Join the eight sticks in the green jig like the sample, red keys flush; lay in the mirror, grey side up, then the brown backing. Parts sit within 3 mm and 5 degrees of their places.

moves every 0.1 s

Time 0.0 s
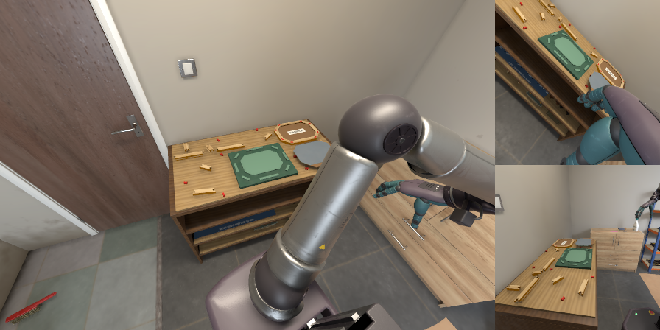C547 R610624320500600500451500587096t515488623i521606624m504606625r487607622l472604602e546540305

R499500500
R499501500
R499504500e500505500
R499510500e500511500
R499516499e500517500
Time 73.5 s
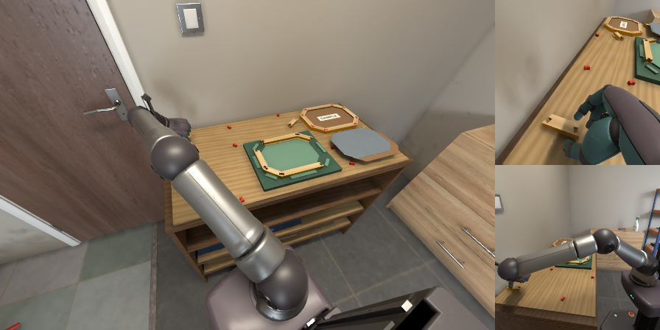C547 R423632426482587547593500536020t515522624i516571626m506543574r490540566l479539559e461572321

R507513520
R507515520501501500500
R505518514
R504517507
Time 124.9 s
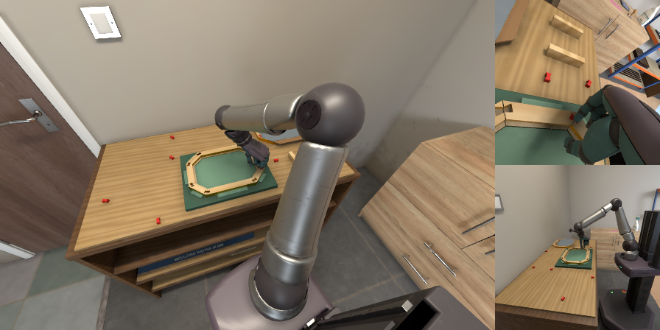C547 R508633374493600500599507488013t515527624i515568625m507543573r490541564l478540558e531539312

R501501499
R501492499r500499501l500499501
R503483498
R516479493500500500500
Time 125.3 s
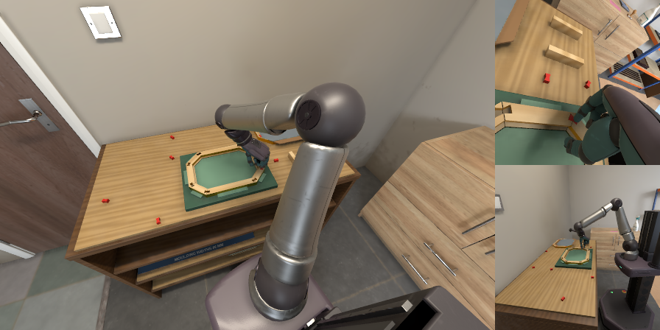C547 R509631374493600500599507488013t515527624i515568625m506543574r490540566l479539560e531539310

R531484486500501499500
R547496479500501497500e504488467
R555505475500502496500e504489467
R553510476499501496500
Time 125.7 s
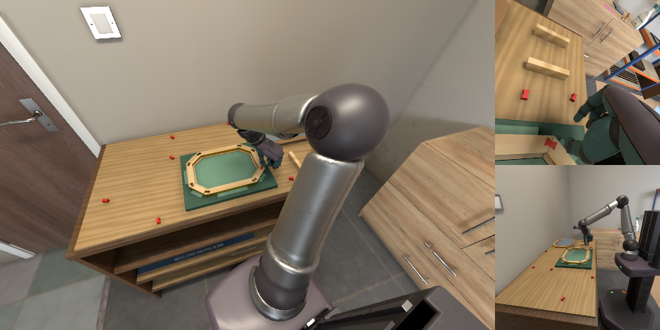C547 R523629368496600500599504487013t515527624i515568625m506543574r490540566l479539560e532534299

R546509479499501497500
R535507484499501497500
R525505488500501498500
R514503493
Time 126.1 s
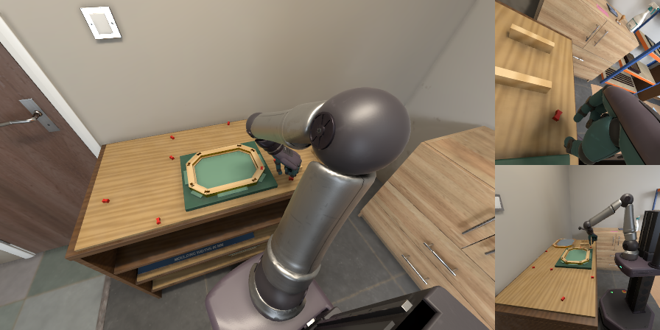C547 R536632362499600500599501486013t515527624i515568625m506543574r490540566l479539560e531533292

hold
hold
hold
R504503502
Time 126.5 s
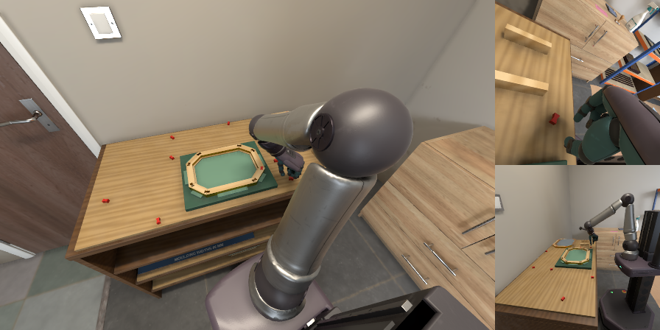C547 R538632362499600500599501486013t515527624i515568625m506543574r490540566l479539560e531532292

R509506506
R514511511500500499500
R515515513
R512519511
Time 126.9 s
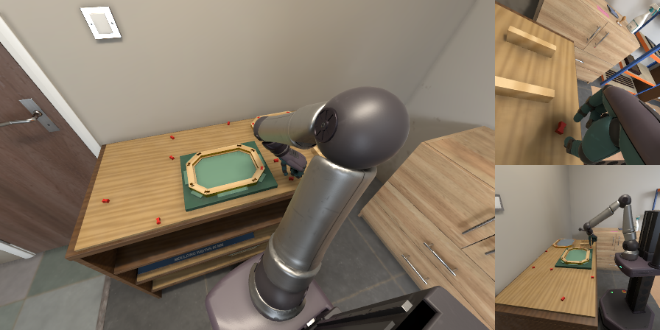C547 R542636365500600500599500486013t515527624i515568625m506543574r490540566l479539560e534534296

R508520506
R504518502
R501513500e507505509
R500507499
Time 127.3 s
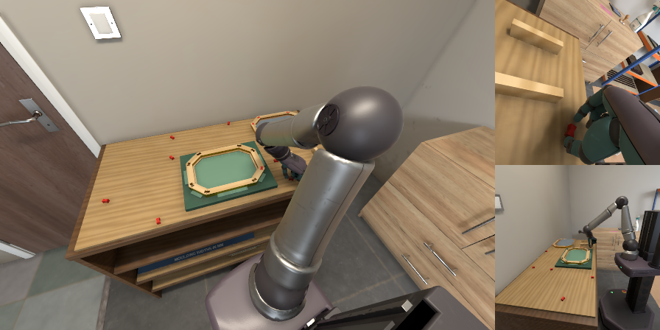C547 R544642367500600500599500486013t515527624i515568625m506543574r490540566l479539560e537536301

hold
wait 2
Rt500504500i500496500
hold
Rt500504500i500495500
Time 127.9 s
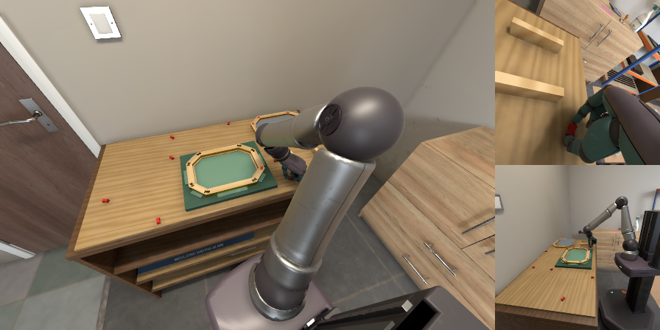C547 R544643367500600500599500486010t515529624i515565625m506543574r490540566l479539560e537537302

Rt499504500i500495500
Rt500503500i501495500
Rt500504500i501495500
Rt501504499i501495499l500500499
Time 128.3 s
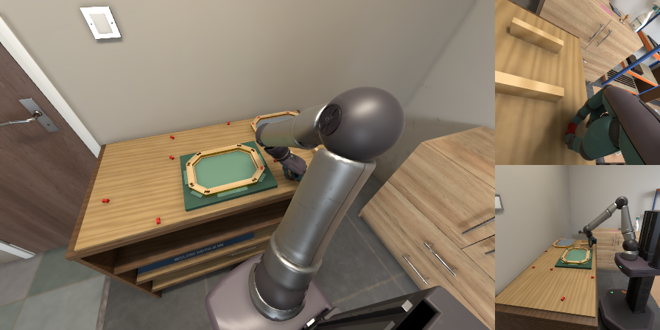C547 R544643367500600500599500486006t515532625i516562626m506543574r490540566l479539560e537536302

Rt501509497i501491496m500500497r500500497l501500498
Rt502514495i502486494l501500497
Ri502487495m501500497r500500497
R500493499m501500497r500500497l501500497
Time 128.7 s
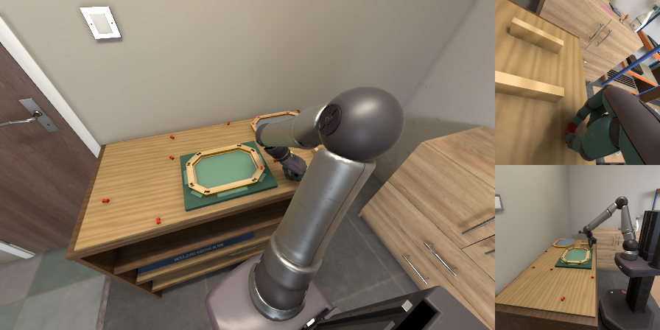C547 R544643367500600500599500486004t515532624i516560625m506544571r491540563l479539557e537537302

R500482499t501514496m500500497r500500497
R499467500501501500500m500500497r500500497l501500498
R498454502501502500500m500500497r500500497l500500498
R487454511501508499500
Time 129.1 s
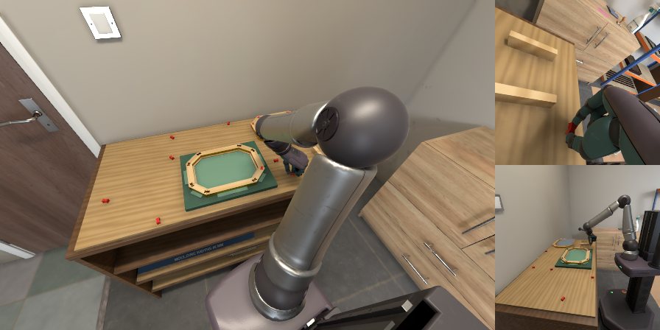C547 R543633367500600500599500485004t515533624i516560625m507544568r491540560l480539554e534534296

R469467525503517499500m500500497r499501498l500501498e503508526
R453484539504524499500e507521556
R444495546505529498500m500500497r499501498e501531572
R441501549505531498500m500501498l500501499e482535574
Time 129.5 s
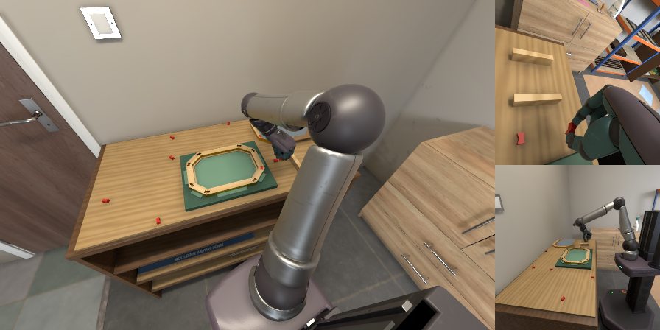C547 R530624378502600505592500461004t515533624i516560625m507544565r490540558l479540552e534539310

R440503548505531497500e461535568
R444504545505529497500e447533556
R451504539504525497500t502514495m500500499r500502499l500501499e446532544
R464506528504519498500e455527531
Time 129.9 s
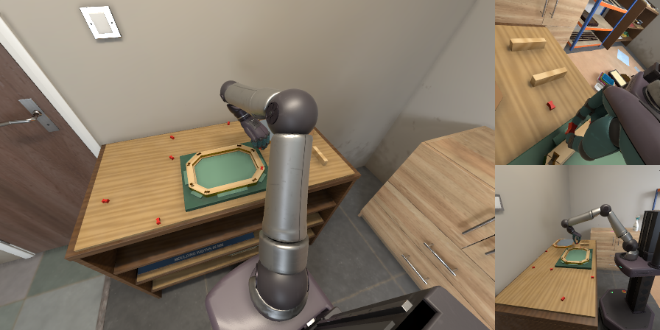C547 R511625395508599508572499431005t515533624i516560625m507545563r490541557l478541552e519551331

R478512517503511499500e468518518
R490513507e481509508
hold
R500503500500500500500
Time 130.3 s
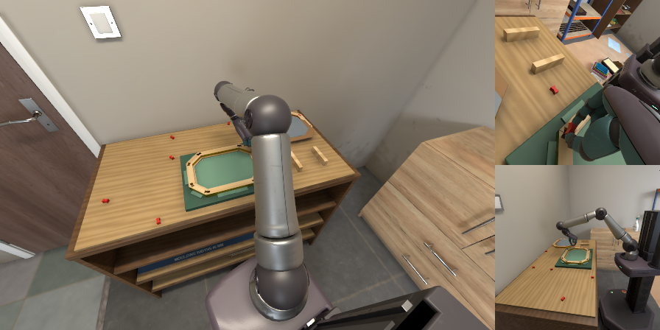C547 R505629399510599509565500424004t516533624i516560625m507545562r490542556l478542551e511556335

R501500499500500500500
hold
hold
R501504500500502501500
R500508501499503502500e496505504
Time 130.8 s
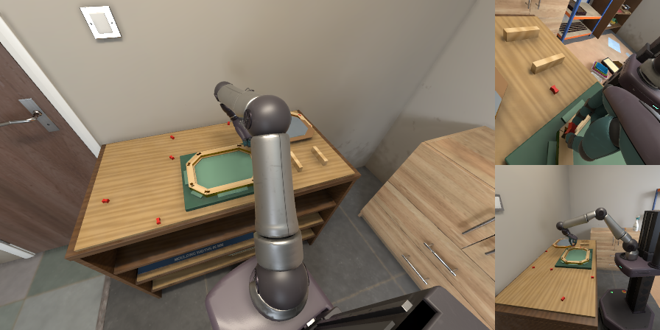C547 R505630399510599509564500423004t516533624i516560625m507545562r490542556l478542551e510556335

R500510501e494505504
R500508500e492503502
R500505499e493501500
R500503499e493500499
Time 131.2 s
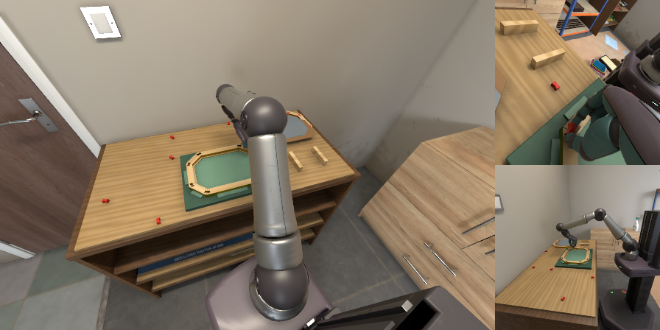C547 R505633400509599508563500422004t516533624i516560625m507545562r490542556l478542551e508557336

Re493500499
R500501499
Re493500498
hold
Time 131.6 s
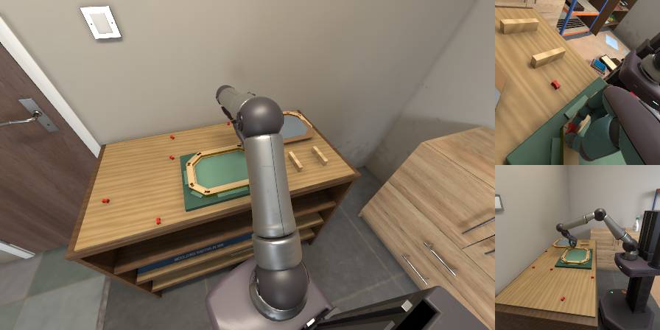C547 R505634400509599508563501422004t516533624i516560625m507545562r490542556l478542551e506557335

R501500499498500503500e495502501
R502500500495500506500e498505504
R503501501493500508500
R503501502493500508500
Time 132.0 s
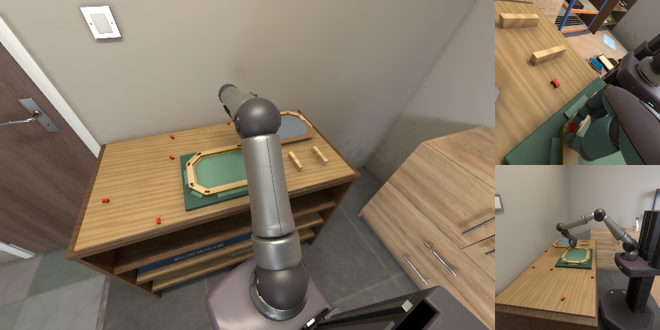C547 R505634400503600503563500422004t516533624i516560625m507545562r490542556l478542551e505558336

R503501501
R502500500498500503500
hold
hold
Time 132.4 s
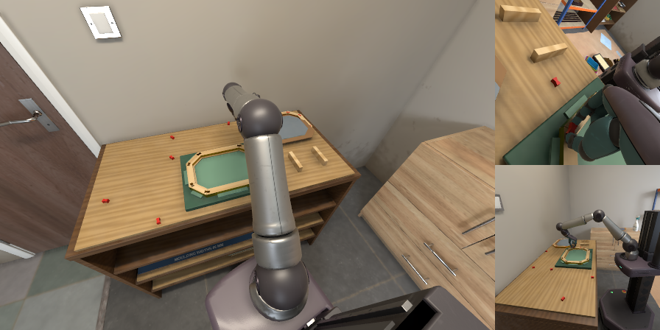C547 R505634400498600499563500422004t516533624i516560625m507545562r490542556l478542551e507559338

hold
Rt502511497i501491498
R500500499t500504499i500497499
Rt500499500i500501500
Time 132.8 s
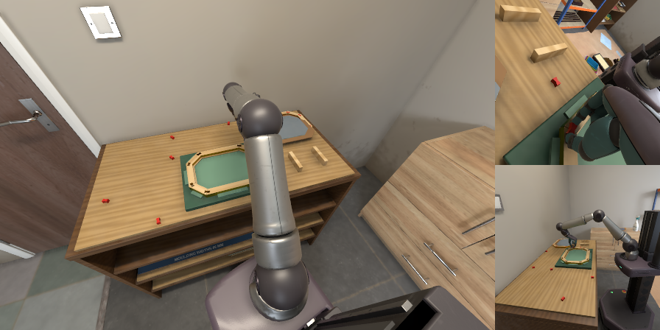C547 R505634400498600499563500422005t516532624i516561625m507545562r490542556l478542551e507559338

R500499499t500497500i500503500
R500496500i500503500
R499492501
R497490504502500502500t500498500m500500502r500499502l500499501
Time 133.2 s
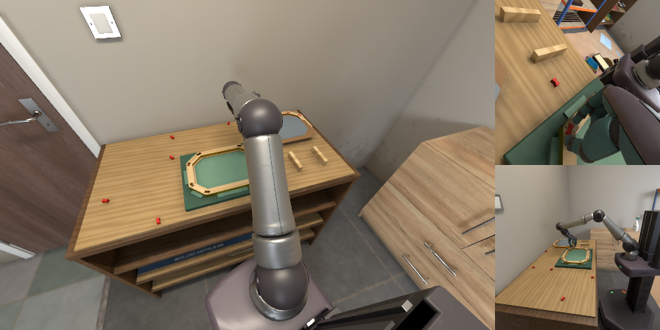C547 R505632400498600499563500422009t515529624i516564625m507545562r490542556l478542551e506559338

R495491506503500503500i500502500m500499507r500497503l501497503
R494494508504500503500m500499509r500499506l501498505
R494499507504500503500r500499504l500499503
R496504505m499501504r500500503l500500502
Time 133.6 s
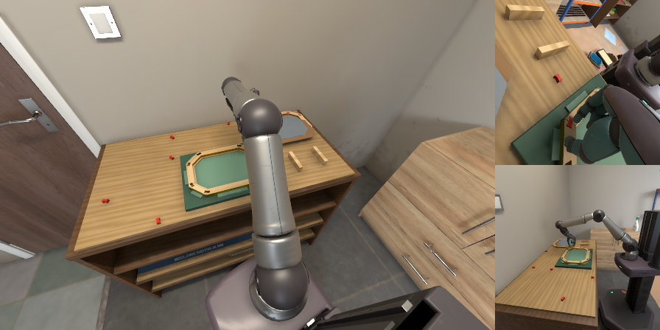C547 R502631403495600504563506422011t515528624i516566625m507543571r490540561l478539555e506559338

R498508502m499500502r500500502l500500502
R500509500m500500502r500500502
R500509499m500500502r500500502
R501506499r500500502l501500502
